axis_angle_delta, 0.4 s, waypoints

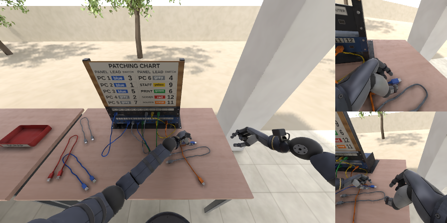R 450 -333 993, 9 64 -77, 99 -14 0, 18, tips 15 24 124, 15 70 125, 7 43 74, -10 40 66, -21 39 60. L 549 -153 838, 1 -69 -72, -100 -2 0, 17, tips 15 -24 124, 15 -69 126, 6 -44 74, -10 -41 66, -21 -39 60. Base. Head 0 42. Camera 133 0 1472, 74 0 -67, 0 -100 0

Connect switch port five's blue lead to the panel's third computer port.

right position: 0.0 0.0 0.0; thumb: 0.0 -0.1 0.0; index: 0.0 0.1 0.0; middle: 0.0 0.0 0.0; ring: 0.0 0.0 -0.1; little: 0.0 0.1 -0.1
left position: 0.5 -1.0 -2.6; gripper: 1.8; thumb: 0.0 0.0 0.0; index: 0.0 -0.1 0.0; middle: 0.0 0.0 0.0; ring: 0.0 0.0 -0.1; little: 0.0 0.0 0.0
base: 0.0 0.0 0.0
